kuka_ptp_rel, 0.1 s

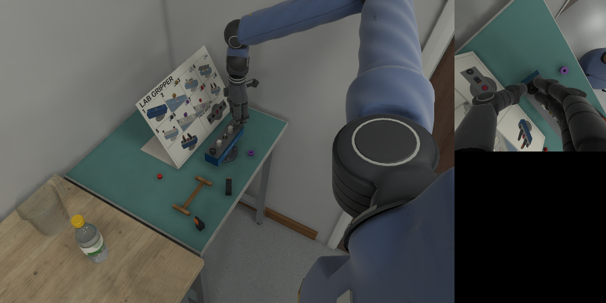R joints 77 113 -107 97 -60 1 -34, 225 -921 119, 0 0 -100, -30 95 0, 12, tips 0 -17 177, 15 16 178, -15 19 178. Torso joints 918. Base. Camera 314 60 1071, -4 -65 -76, -100 5 0

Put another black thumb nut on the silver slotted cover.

PTP_REL {A1 0.31, A2 0.22, A3 0.29, A4 0.09, A5 -0.60, A6 -0.04, A7 10.72}
GRIP(0.0)
SET_torso({t1 -3.6})
